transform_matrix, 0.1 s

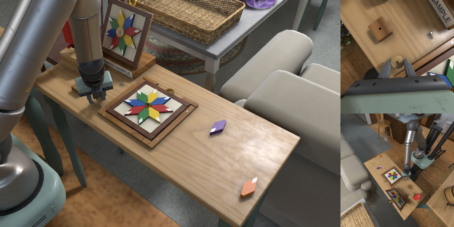R 438 148 34, 15 28 -95, 87 -49 0, 36. Base. Camera -35 -566 809, 54 44 -72, 63 -78 0
matrix: 0.466 0.871 0.155 0.438 0.826 -0.491 0.277 0.148 0.317 -0.001 -0.948 0.034; gripper: 0.036
base: 0.000 0.000 0.000

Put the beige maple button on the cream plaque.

matrix: 0.540 0.823 0.176 0.451 0.781 -0.568 0.259 0.125 0.313 -0.002 -0.950 0.061; gripper: 0.000
